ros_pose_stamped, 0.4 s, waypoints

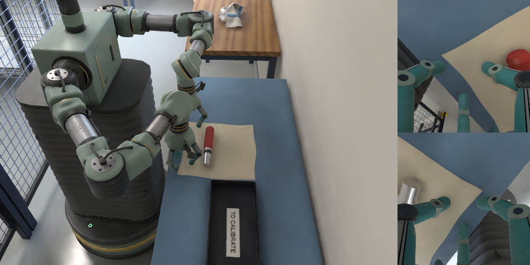R 397 -251 830, 1 0 -100, -100 -2 -1, 43, tips 0 -30 146, 26 15 146, -26 15 146. L 392 -71 830, 0 0 -100, 100 2 0, 58, tips 0 37 147, 32 -18 146, -32 -18 146. Base. Camera 557 -966 1661, -10 71 -69, 99 12 -2
right_pose: {position: {x: 0.3969, y: -0.2513, z: 0.8300}, orientation: {x: -0.713, y: 0.701, z: -0.003, w: 0.001}}
right_gripper: {position: 0.0435}
right_thumb: {thumb_x: 0.0000, thumb_y: -0.0300, thumb_z: 0.1463}
right_index: {index_x: 0.0257, index_y: 0.0147, index_z: 0.1464}
right_middle: {middle_x: -0.0257, middle_y: 0.0147, middle_z: 0.1464}
left_pose: {position: {x: 0.3918, y: -0.0706, z: 0.8303}, orientation: {x: -0.701, y: -0.714, z: 0.000, w: 0.003}}
left_gripper: {position: 0.0580}
left_thumb: {thumb_x: 0.0000, thumb_y: 0.0371, thumb_z: 0.1469}
left_index: {index_x: 0.0321, index_y: -0.0184, index_z: 0.1464}
left_middle: {middle_x: -0.0321, middle_y: -0.0183, middle_z: 0.1464}
base: {forward: 0.0000, left: 0.0000, turn_left: 0.000}

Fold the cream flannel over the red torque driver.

right_pose: {position: {x: 0.3961, y: -0.2508, z: 0.8161}, orientation: {x: -0.713, y: 0.701, z: -0.003, w: 0.001}}
right_gripper: {position: 0.0440}
right_thumb: {thumb_x: 0.0000, thumb_y: -0.0301, thumb_z: 0.1463}
right_index: {index_x: 0.0260, index_y: 0.0148, index_z: 0.1465}
right_middle: {middle_x: -0.0260, middle_y: 0.0148, middle_z: 0.1465}
left_pose: {position: {x: 0.3907, y: -0.0701, z: 0.8197}, orientation: {x: -0.701, y: -0.714, z: 0.000, w: 0.002}}
left_gripper: {position: 0.0443}
left_thumb: {thumb_x: 0.0000, thumb_y: 0.0300, thumb_z: 0.1464}
left_index: {index_x: 0.0262, index_y: -0.0148, index_z: 0.1453}
left_middle: {middle_x: -0.0262, middle_y: -0.0147, middle_z: 0.1453}
base: {forward: 0.0001, left: -0.0002, turn_left: 0.000}
